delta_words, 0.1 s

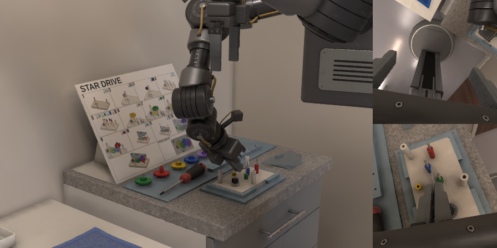R 135 535 1391, 48 74 47, 70 0 -71, 3. L 80 199 1130, 0 100 0, 37 0 93, 110. Camera 593, 0 29 96, 100 0 0

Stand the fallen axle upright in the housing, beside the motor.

R up 13 away 1 tipnear 5 ccw 7 tipleft 4 close 3 L right 0
